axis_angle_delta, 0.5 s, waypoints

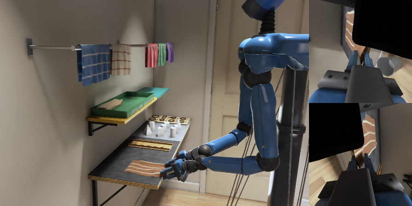R 485 7 774, 88 7 -47, 47 -1 88, 24. L 487 112 773, 88 -11 -47, -47 1 -88, 23. Base. Camera 213 1439 1468, 24 -95 -22, -97 -25 2

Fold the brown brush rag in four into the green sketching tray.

right position: 0.0 0.0 0.0; rotation: -0.57 0.75 -0.33 0.1; gripper: 0.0
left position: 0.0 0.0 0.0; rotation: 0.36 0.68 0.63 0.2; gripper: 0.7
base: -0.1 0.0 0.0
